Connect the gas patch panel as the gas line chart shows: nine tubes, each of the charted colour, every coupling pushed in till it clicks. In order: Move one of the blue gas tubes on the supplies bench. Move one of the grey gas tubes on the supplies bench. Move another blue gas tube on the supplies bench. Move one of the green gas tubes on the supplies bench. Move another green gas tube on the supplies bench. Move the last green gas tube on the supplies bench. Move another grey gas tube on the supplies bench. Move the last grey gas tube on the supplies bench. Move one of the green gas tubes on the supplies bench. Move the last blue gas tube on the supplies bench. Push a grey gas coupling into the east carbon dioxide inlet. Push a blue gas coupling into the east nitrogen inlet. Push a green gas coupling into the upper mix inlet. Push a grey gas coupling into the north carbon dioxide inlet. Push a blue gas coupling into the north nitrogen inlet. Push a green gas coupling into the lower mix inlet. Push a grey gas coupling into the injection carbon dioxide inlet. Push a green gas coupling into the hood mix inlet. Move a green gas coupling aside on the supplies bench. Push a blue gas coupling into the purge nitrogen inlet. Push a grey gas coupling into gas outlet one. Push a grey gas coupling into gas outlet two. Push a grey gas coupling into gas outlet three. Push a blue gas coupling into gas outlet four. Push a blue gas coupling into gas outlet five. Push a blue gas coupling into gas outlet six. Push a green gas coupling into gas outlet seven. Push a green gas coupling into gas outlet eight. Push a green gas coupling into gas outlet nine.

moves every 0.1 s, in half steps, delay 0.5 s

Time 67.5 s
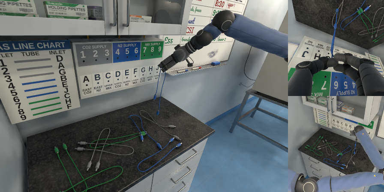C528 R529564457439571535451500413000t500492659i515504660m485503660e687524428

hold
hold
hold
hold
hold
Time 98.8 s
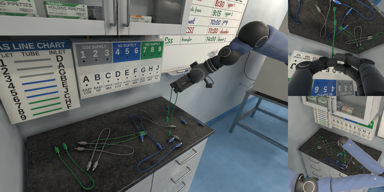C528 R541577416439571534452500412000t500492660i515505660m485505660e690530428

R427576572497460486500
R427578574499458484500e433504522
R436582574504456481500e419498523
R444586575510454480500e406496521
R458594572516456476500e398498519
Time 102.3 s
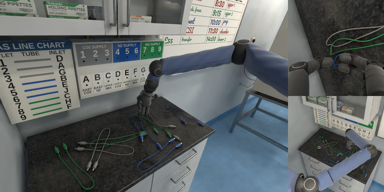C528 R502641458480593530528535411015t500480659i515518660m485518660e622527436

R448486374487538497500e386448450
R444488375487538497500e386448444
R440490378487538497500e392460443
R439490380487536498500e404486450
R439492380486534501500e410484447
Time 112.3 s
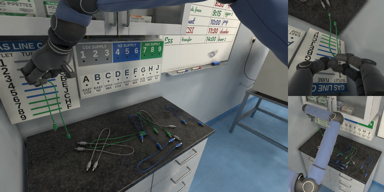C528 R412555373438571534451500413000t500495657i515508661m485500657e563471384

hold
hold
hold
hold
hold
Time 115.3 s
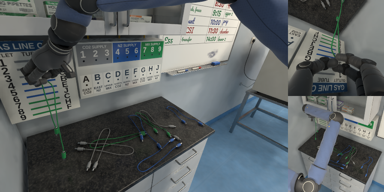C528 R412555373438571534451500413000t500495657i515508661m485500657e563471384

hold
hold
hold
hold
hold
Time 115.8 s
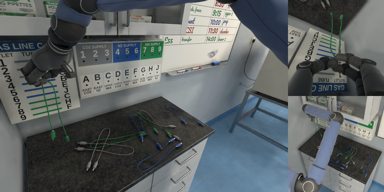C528 R412555373438571534451500413000t500495657i515508661m485500657e563471384

hold
hold
hold
R503496495
R508496498
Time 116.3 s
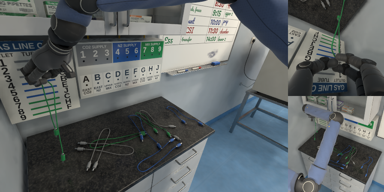C528 R412555373438571534451500413000t500495657i515508661m485500657e563471384

R516496501
R530496506
R543496510e531494520
R559498517
R573498520
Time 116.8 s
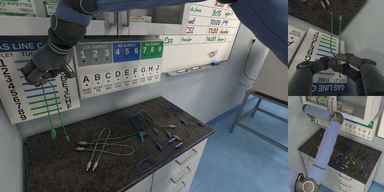C528 R412555373438571534451500413000t500495657i515508661m485500657e564471384

R589498525
R602496530e585494546
R617498535e602494548
R630496539e617502554
R648498543e635512560
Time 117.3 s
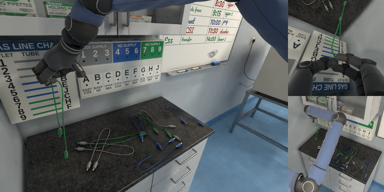C528 R422555377438570534451500413000t500495657i515508661m485500657e575469391

R659496547e651518557
R659498549e658528553
R655500548e659538547
R650498547e659548541
R644496544e655554531
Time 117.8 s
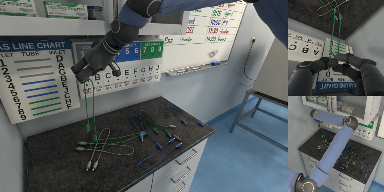C528 R452555387437570535451500413000t500495657i515508661m485500657e604468405

R639498543e652566526
R635498542e651572518
R628498539
R626498537
R624498538
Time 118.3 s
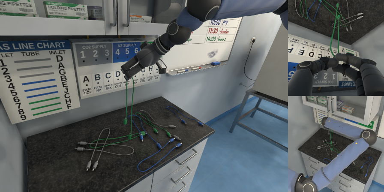C528 R492555401437570534452499412000t500495657i515508660m485500657e646477417

R622498538e627606494
R622498538
R619496535502502498500
R617498535
R611504534
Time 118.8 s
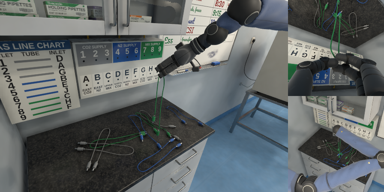C528 R530555414437570534452499412000t500495657i515507660m485500657e684499421

R598508531
R565504519
R530502508
R511500502
R510500500
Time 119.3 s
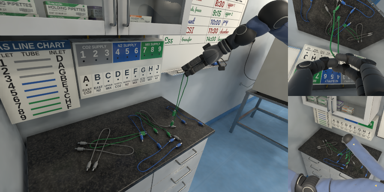C528 R558555424437570534452500412000t500495657i515507660m485500657e711532418

R513500502
R515500501
R513500502
R512500500
R510500500
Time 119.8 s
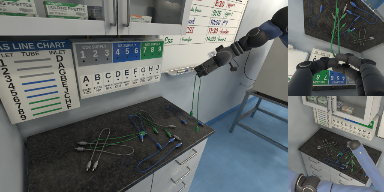C528 R569557428438570535451500413000t500495657i515507660m485500657e717543416

R510500500
R512500500
R512500500
R515500501
R528510507
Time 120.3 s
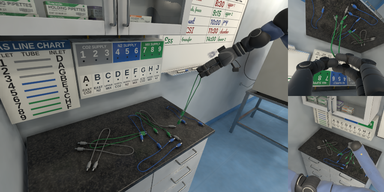C528 R573558429438570535451500413000t500495657i515507660m485500657e718547415

R538522508e545542468
R538534508e555532458
R533544510500500498500
R516572517499498494500
R496602529496492489500
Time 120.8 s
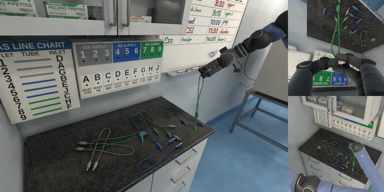C528 R576559430438570535451500413000t500495657i515507660m485500657e720552414

R462626553493480485500
R430638578492468483500
R402640602494456481500
R396626609498452480500
R409612602502452479500
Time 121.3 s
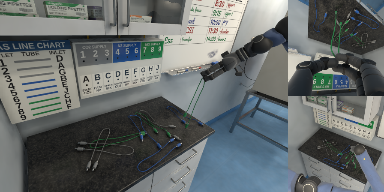C528 R580567433439572533452500412000t500495657i515507660m485500657e726555410

R424610595508452478500e382458563
R437614593515450472500e370458561
R450622592524450468500e356462556
R448632596530456467500e349472549
R441632608537468470500
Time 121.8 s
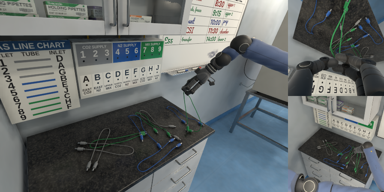C528 R557604457446584507488501401000t500495657i515507660m485500657e707545422

R436616605538482476500
R444596587535496483500
R456572564530504488500t500513490i500485491m500493495
R470554541524506489500t500504495i500494495m500501499
R480534522517506492500t500491501i500506499m500512503
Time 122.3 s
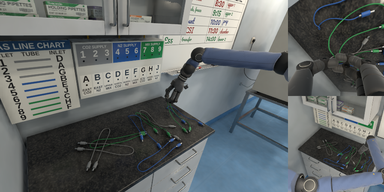C528 R544634479466594504528514405000t500495657i515507660m485500657e669537435

R491514508509504496500t500486503i500511500m500515503
Rt500485504i500512501m500515504
Rt500490502m500509502
R500494498502500500500t500497500i500503501
Rt500501499
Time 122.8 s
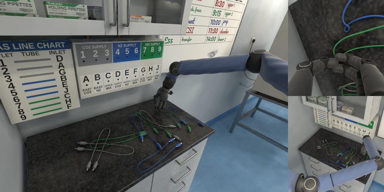C528 R532657498479594525534531411000t500494657i515507660m485501656e646540438

Ri500499500
hold
hold
R506478489e504490499
R512460479
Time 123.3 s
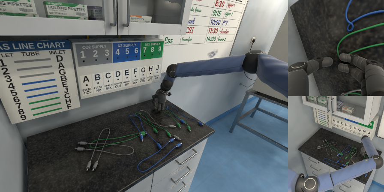C528 R531658499480594528533533412016t500480659i515518660m485517660e645540438

R523438465
R530430449
R524428426498504498500
R506436401495508497500e513474495
R477454386491514494500e469472500
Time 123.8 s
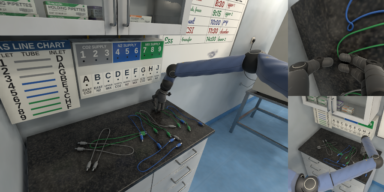C528 R532656498480594528533534412014t500481659i515518660m485517660e648538438

R453470383488518492500e433474503
R437482382486518491500e409478504
R431484383486518493500e400480502
R429486384486520493500e396482499
R427486384486520493500e388462490
